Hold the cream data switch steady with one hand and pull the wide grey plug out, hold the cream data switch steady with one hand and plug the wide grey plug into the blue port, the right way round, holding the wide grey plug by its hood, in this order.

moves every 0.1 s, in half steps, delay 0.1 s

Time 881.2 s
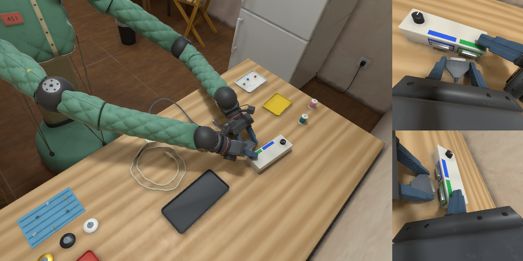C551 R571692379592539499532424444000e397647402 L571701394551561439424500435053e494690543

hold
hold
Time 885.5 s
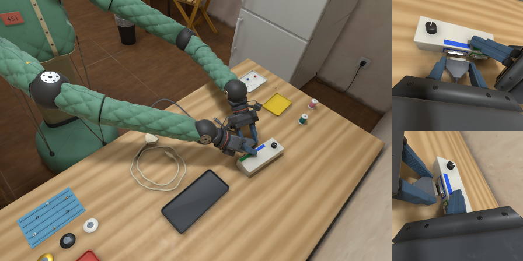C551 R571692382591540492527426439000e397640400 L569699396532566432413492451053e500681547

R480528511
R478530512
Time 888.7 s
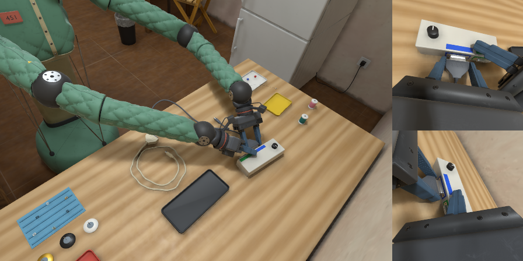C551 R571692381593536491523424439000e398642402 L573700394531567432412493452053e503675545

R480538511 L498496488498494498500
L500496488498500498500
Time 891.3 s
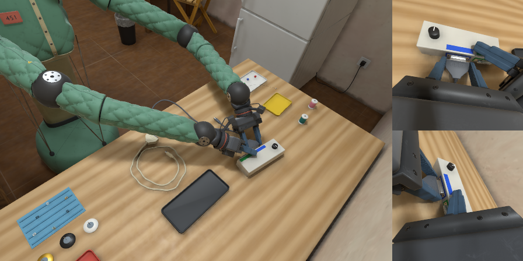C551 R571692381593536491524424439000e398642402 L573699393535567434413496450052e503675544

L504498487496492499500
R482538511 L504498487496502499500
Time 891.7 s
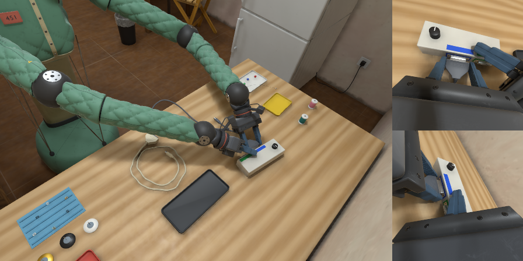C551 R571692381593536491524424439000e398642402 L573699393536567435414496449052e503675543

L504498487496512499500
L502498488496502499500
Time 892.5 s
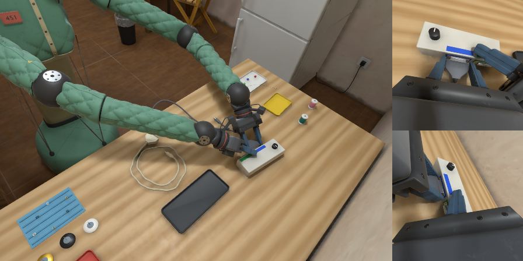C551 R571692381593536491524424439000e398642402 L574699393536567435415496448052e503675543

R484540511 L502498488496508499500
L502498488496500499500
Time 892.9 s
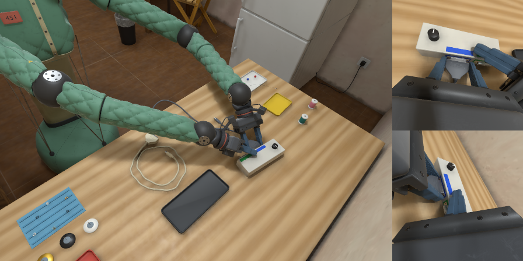C551 R571692381593536491524424439000e398642403 L574699392535567434413496450052e503675542

hold
hold
L502498488498494498500
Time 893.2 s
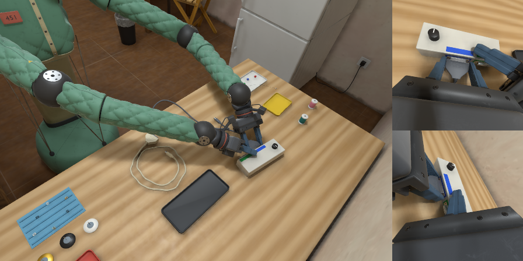C551 R571692381593536491524424439000e398642403 L574699392535567435414496449052e503675542

L504498485497488496500
L503498483499484496500
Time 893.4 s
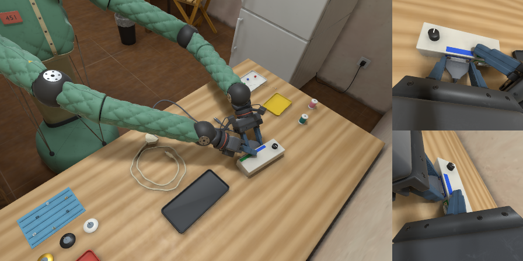C551 R571692381593536491524424439000e398642403 L574699392536567435415496448052e503675542

L504498485499486496500
L502498486499490496500
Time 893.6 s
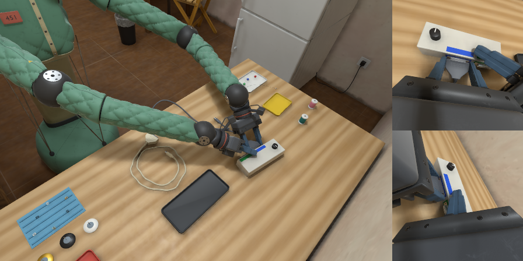C551 R571692381593536491524424439000e398642403 L574699392541567438418498443052e503676541

L504498487499498496500
L504498487500502498500
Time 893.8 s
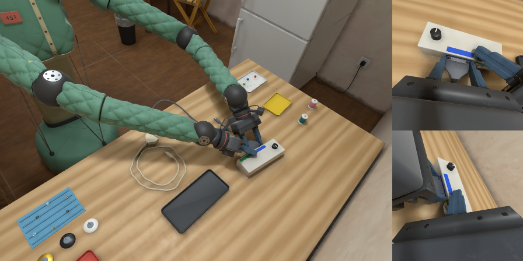C551 R571692381593537491524424439000e398642403 L574699392543567439419498441052e502676541

L504498487498508498500
L504498487497506496500
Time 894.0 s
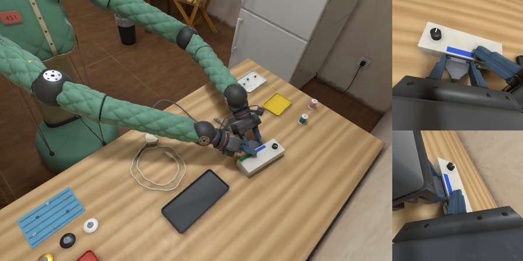C551 R571692381593537491524424439000e398642403 L574699392542568440419499442052e503676540

L504498487497500496500
hold
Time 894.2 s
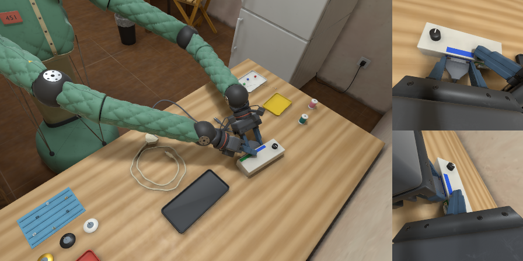C551 R571692381593536491524424439000e398642403 L574699392541567439418499443052e503675541

hold
L498498498500500498500
L498498498498498498500
L496498501
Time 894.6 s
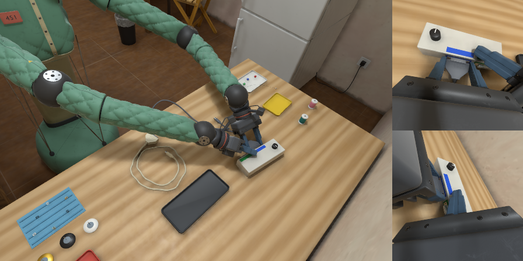C551 R571692381593536491524424439000e398642403 L574699392541567439418499443052e503675541

L494498501
R483540509
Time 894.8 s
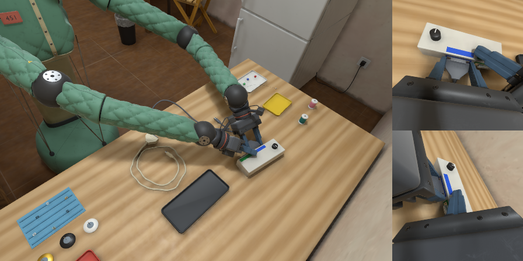C551 R571692381593537491524425439000e398642402 L574699392542567438418499443052e503675541

hold
hold
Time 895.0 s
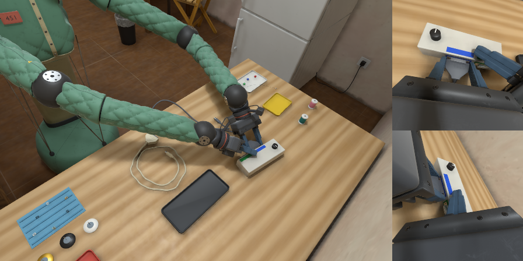C551 R571692381593537491524425439000e398642402 L574699392542566438418499443052e503676542

L498498500500500500500
hold
hold
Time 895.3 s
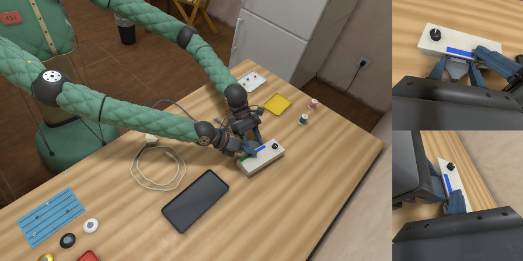C551 R571692381593537491524425439000e398642402 L574699392542566438418499443052e503676542

hold
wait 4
L500498500500500500516
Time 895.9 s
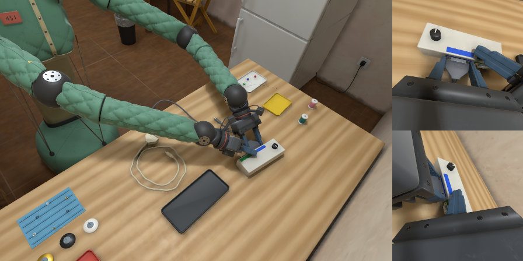C551 R571692381593537491524425439000e398642402 L574699392542566438418499443052e503676542

hold
hold
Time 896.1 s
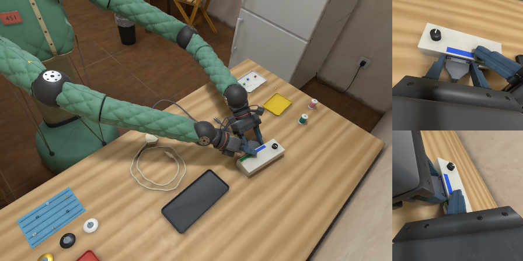C551 R571692381593537491524425439000e398642402 L574699392542566438418499443068e503676542

L498500500
R484538511
R489524508 L497500505
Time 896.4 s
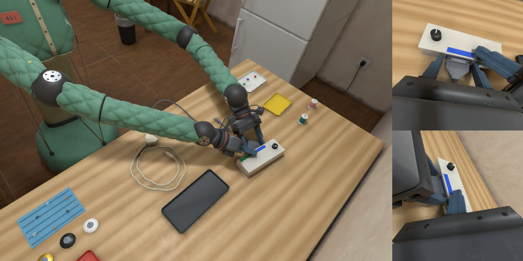C551 R571692381593537491524425439000e398642402 L574699392542566438418499443068e503676542

R495500507 L492498515
R499476504 L485494531
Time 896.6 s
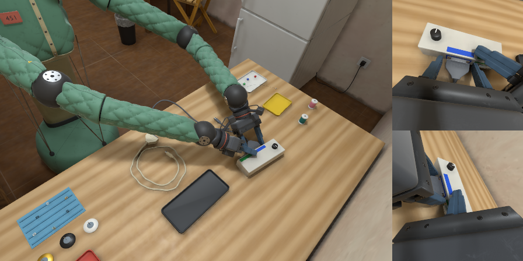C551 R571692381592537491524425439000e398642402 L574700392542566438418499443068e503676542

R501452504 L477486544
R491422508 L473464557
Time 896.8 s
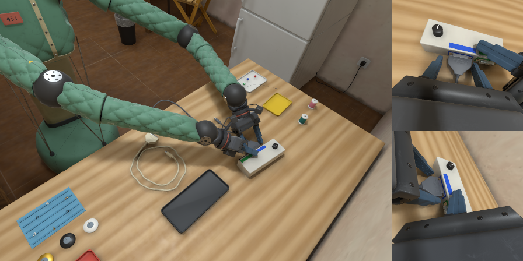C551 R573692381591540491527426438000e399641403 L573701395542567438418499443068e503675546

R479400508498500500540 L472440565
R461400508498500498540 L481426556
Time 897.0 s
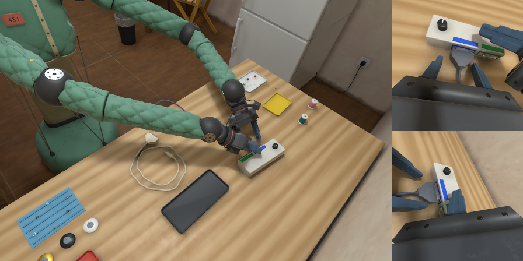C551 R575685381591541491527427438000e399636401 L572699401542566438418499443068e503673553

R443410509500500500540e464462439 L491428544
R437428508500502500540e453482435 L499438531
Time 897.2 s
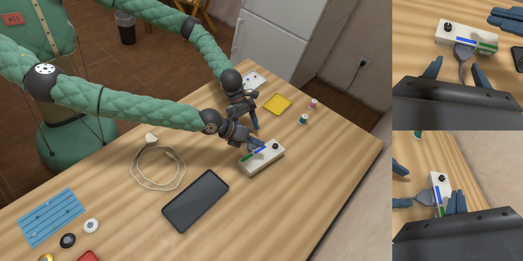C551 R572675381591541491527426439012e396628395 L569691407542566438418499443068e504669560

R443452509502500500536e463496449 L504456522
R455468509e474498468 L502468514
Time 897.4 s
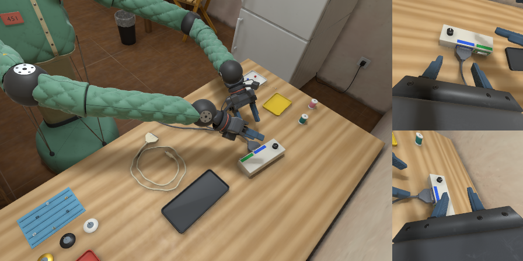C551 R566666382591541490526426439052e390624386 L569684410542566438418499443068e505666563

R473486507e495500493 L501482508
R487496506e508504511
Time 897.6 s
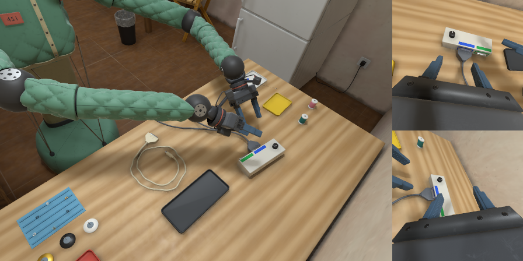C551 R562663382591540491526426438070e385623380 L570681412542566438418499443068e506665564

hold
R494502503 L496498501
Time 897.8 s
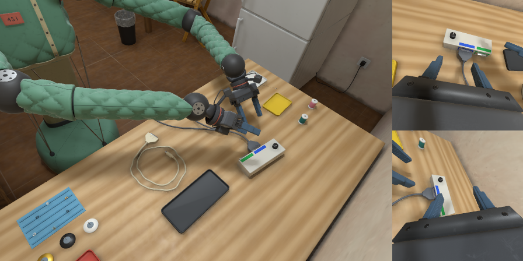C551 R561662383591540491527426438070e384622379 L570680412542566438418499443068e506664565

hold
hold
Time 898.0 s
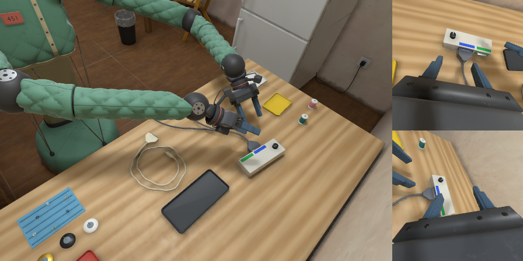C551 R561662383591541491527426438070e384622379 L570680412542566438418499443068e506664564

L496496501
hold
R492498503 L496496501
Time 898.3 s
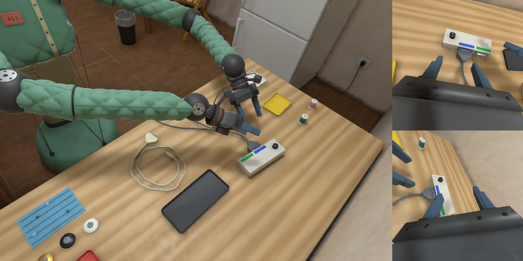C551 R561662383591541491527426438070e384622379 L570680412542566438418499443068e506664564

hold
hold
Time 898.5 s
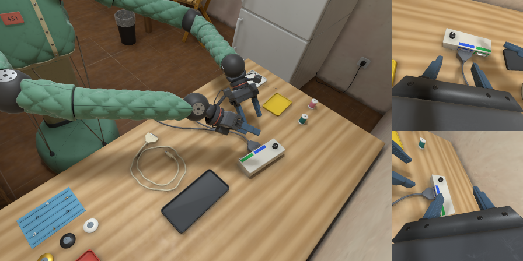C551 R561662383591541491527426438070e384622379 L570680412542566438418499443068e506664565

hold
hold
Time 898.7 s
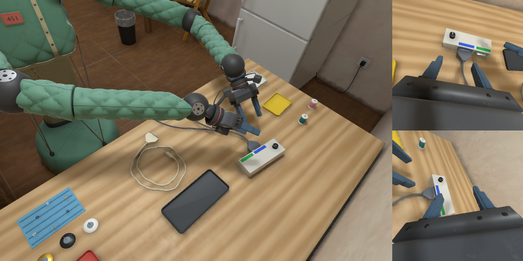C551 R561662382591541491527426438070e384622379 L570680412542566438418499443068e506664564

hold
R494498503
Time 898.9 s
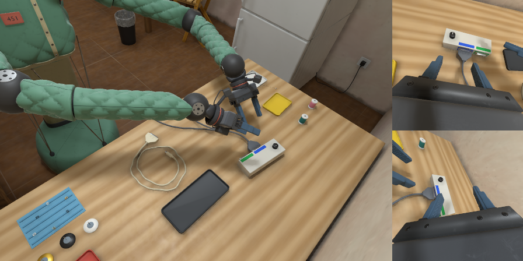C551 R561662383591541491527426438070e384622379 L570680412542566438418499443068e506664564

hold
hold
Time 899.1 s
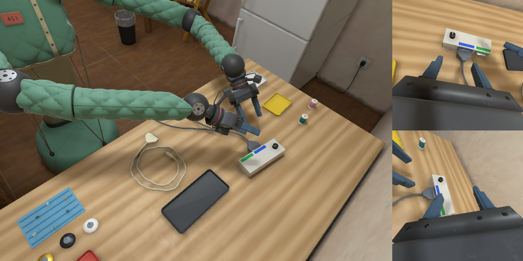C551 R561662383591541491527426438070e384622379 L570680412542566438418499443068e506664564

hold
hold
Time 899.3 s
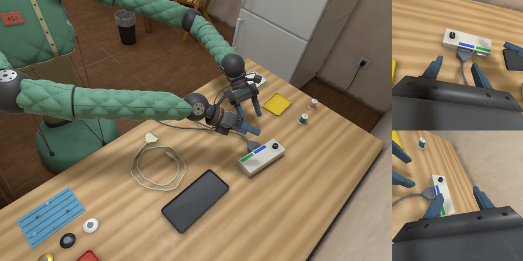C551 R561662383591541491527426438070e384622379 L570680412542566438418499443068e506664564

done
